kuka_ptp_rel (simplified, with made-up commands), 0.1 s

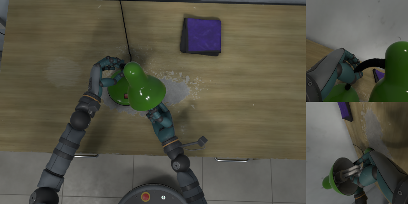R joints 2 1 -24 91 -125 4 -80, 517 25 132, 60 60 53, 69 -4 -72, 20, tips 16 24 124, 16 73 125, 7 44 69, -10 40 61, -21 39 56. L joints 33 34 -37 79 -142 11 -107, 630 127 150, 49 -79 -37, -87 -44 -22, 16, tips 16 -29 124, 23 -60 126, 5 -60 125, -12 -56 122, -28 -56 109. Torso joints 690. Camera 304 15 1177, 20 0 -98, 3 -100 0

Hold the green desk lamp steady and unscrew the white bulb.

R: PTP_REL {A1 2.50, A2 3.90, A3 -1.26, A4 -0.12, A5 8.66, A6 4.90, A7 4.24}
R: GRIP(23.3)
R: SET_ring({ring_x 0.0, ring_y 0.1, ring_z 1.1})
R: SET_little({little_x -0.3, little_y -0.1, little_z 1.5})
L: PTP_REL {A1 0.00, A2 0.00, A3 -0.05, A4 -0.07, A5 0.03, A6 -0.09, A7 -0.02}
L: GRIP(1.0)
